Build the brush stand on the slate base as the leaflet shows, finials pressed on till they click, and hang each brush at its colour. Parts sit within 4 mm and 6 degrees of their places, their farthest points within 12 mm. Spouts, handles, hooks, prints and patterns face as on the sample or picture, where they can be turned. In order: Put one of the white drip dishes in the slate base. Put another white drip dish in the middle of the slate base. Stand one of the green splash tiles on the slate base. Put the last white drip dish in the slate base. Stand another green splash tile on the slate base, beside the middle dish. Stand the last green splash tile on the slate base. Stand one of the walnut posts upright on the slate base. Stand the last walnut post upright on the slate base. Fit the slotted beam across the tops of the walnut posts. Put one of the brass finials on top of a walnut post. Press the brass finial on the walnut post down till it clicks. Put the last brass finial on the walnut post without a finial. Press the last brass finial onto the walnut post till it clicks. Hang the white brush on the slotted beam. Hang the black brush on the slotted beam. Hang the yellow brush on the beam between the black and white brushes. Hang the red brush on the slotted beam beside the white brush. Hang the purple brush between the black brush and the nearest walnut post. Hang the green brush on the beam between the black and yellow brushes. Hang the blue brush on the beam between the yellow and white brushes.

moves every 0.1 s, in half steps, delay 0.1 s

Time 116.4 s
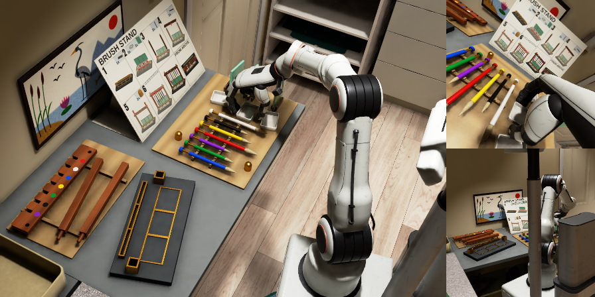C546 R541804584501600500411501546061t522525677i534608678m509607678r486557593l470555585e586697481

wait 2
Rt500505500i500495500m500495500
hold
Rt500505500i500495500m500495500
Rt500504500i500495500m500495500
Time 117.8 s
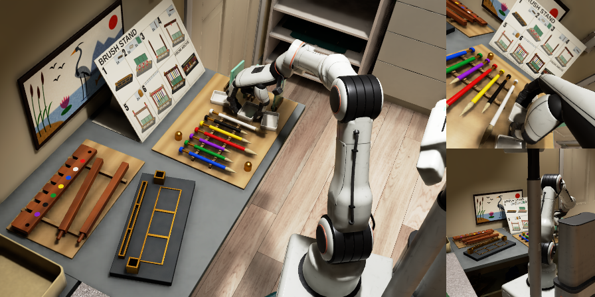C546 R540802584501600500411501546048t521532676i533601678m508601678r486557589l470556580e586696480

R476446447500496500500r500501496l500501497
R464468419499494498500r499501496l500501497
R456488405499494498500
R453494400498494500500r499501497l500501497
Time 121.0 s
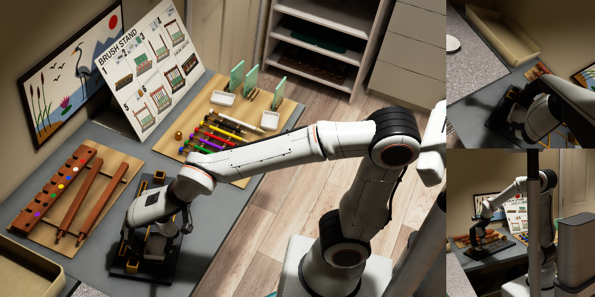C546 R474795445510599494402511514048t521532676i533601678m509601678r486560580l469560572e596688443

hold
hold
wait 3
R503500503
hold
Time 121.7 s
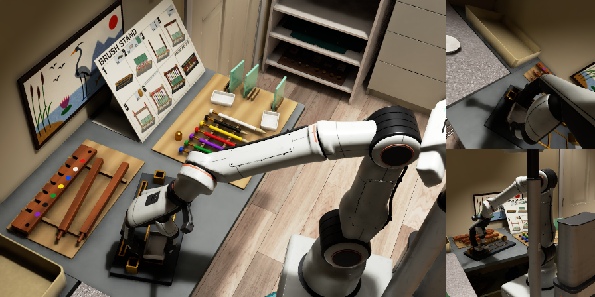C546 R474795445509599493402510514048t521532676i533601678m509601678r486560580l469560572e596688443

hold
hold
R499506504498504501500
R497516505498506501500
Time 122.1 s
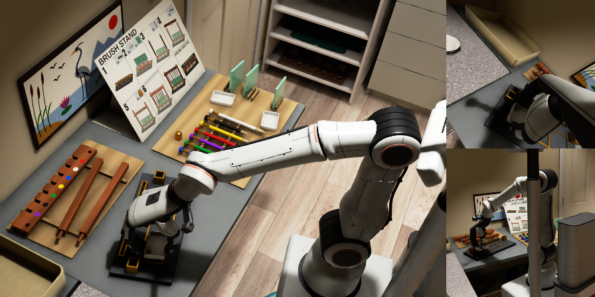C546 R474795446509599493402510515048t521532676i533601678m509601678r486560580l469560572e596688443

R497518505
R498514501500502500500
R500510502
R499506504
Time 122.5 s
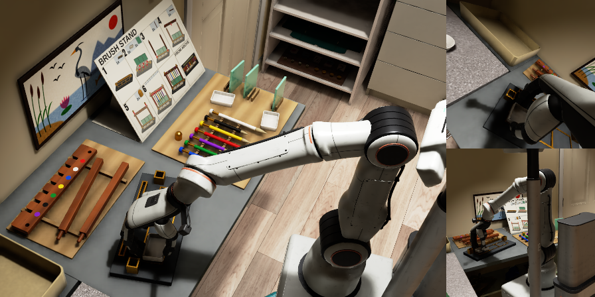C546 R473799446509599492402510517048t521532676i533601678m509601678r486560580l469560572e594688443

R497502505500500502500
R494500507
R496500507502500500500
R498500508504500501500
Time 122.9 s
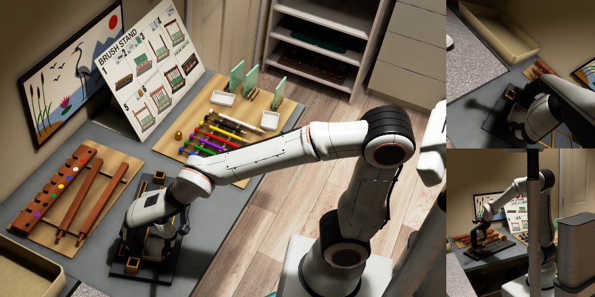C546 R472800447508599492402510517048t521532676i533601678m509601678r486560580l469560572e592688443

R501502502505500503500
R504504501507500506500
R504504499508500508500
R504504499508500510500
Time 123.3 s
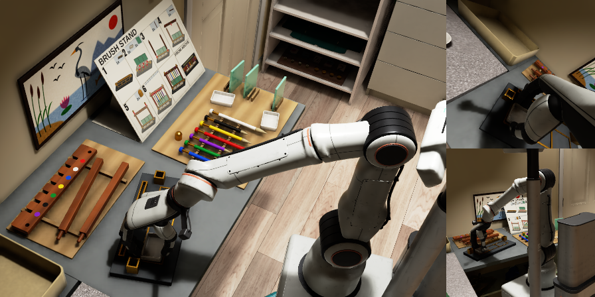C546 R472801448505600496402506518048t522531676i533600678m509601677r486560580l469560572e593688443

R505504497504500507500
R507502498503500505500
hold
hold
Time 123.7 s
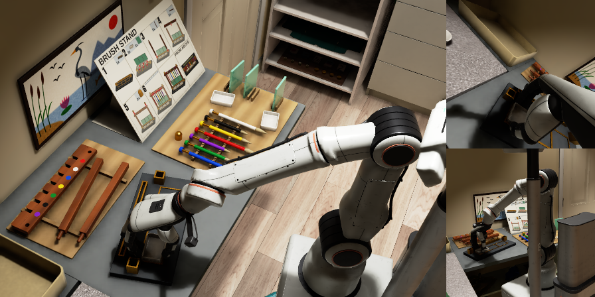C546 R473801447500600500402500518048t521531676i533600678m509601678r486560580l469560572e596688443

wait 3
R502502500t501516497i500493499m500493498
Rt501500500i500499500m500499500
Rt500499500i500501500m500501500
Rt500499500i500502500m500501500
Rt500499500i500502500m500502500
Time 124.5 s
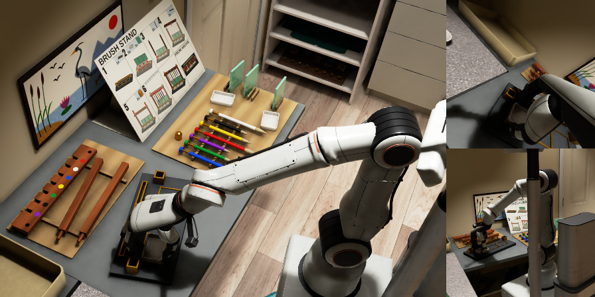C546 R472802447500600500402500518052t521529676i534602678m509602678r486560580l469560572e596688443

R502498500t500498500i500503500m500502500
R502482500t500493500i500507500m500508500r500500504l501497503
R503466505t500494500m500507500r500498505l500498504
R513456522500502498500m500504500r500496506l501497508
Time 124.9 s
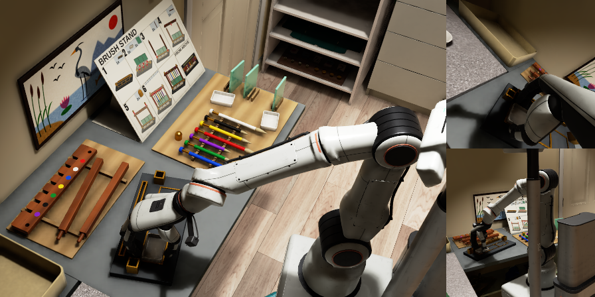C546 R473799447500600500402500518062t521525676i534608678m509608678r486560582l469558574e597688443

R527456542502502492500r500498508l500499505
R540470563503504488500l501500503
R550486580503504486500r500501505l501500502
R556492590504504484500r500500503l501500502
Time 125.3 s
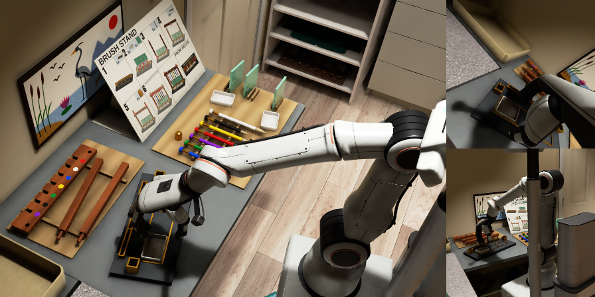C546 R480792458506600501402506520066t521523676i534610678m509610678r486557591l469557580e604689442

R558492592504504484500r500500503l500500502
R556494590502502484500l500500502
R556494590500500484500
R556494592499500485500l501499502
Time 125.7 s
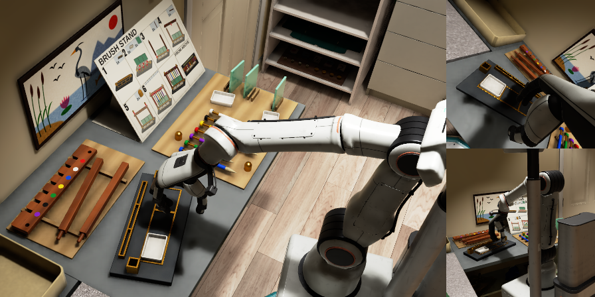C546 R493791477516599501404516522066t521523676i534610678m509610678r486557594l469556583e606689438

R557494594499500487500
R558494592499500489500
R560494593496500491500
R560494593496498493500
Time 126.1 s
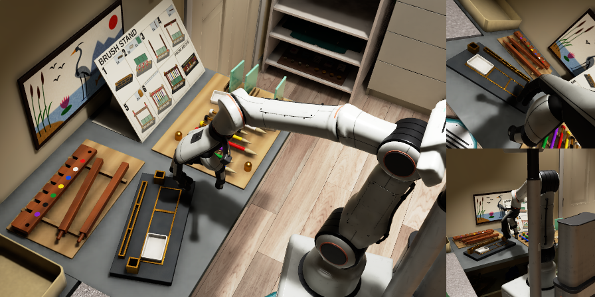C546 R506789497524597499405523521066t521523676i534610678m509610678r486557594l470555584e602689436

R558494592495496495500
R558494592497496497500
R560494591496496499500
R562494591496496501500
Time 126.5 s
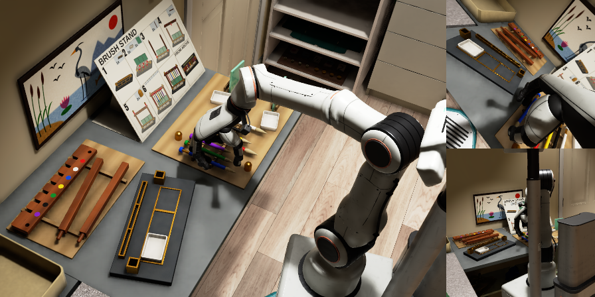C546 R519788516525597495405526518066t521523676i534610678m509610678r486557594l470555584e595688439

R562494591497496503500
R562494591498496508500
R562494591498494508500
R560494589500494510500
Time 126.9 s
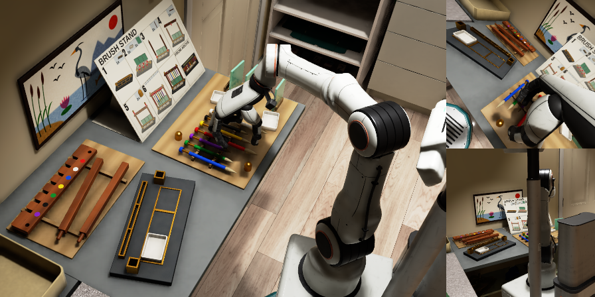C546 R532786536520598493403521514066t521523676i534610678m509610678r486557594l470555584e590688448

R560494589501496513500
R563494588503496513500
R563494588503496511500
R561496585505496512500
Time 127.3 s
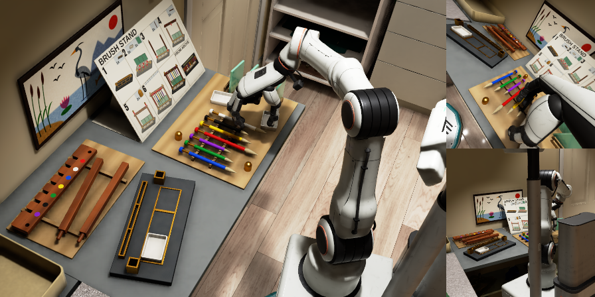C546 R546785556510599494401511510066t521523676i534610678m509610678r486557594l470555584e588690462

R560500583507496514500
R551516570507498512500
R537532552506498508500
R519538525505500503500
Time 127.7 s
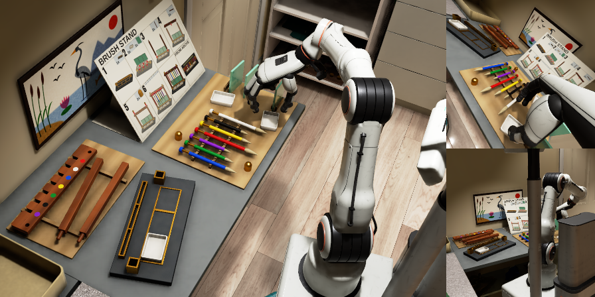C546 R557787573500600498400500507066t521523676i534610678m509610678r486557594l470555584e591694476

R504530507
R499516498502500499500
hold
hold
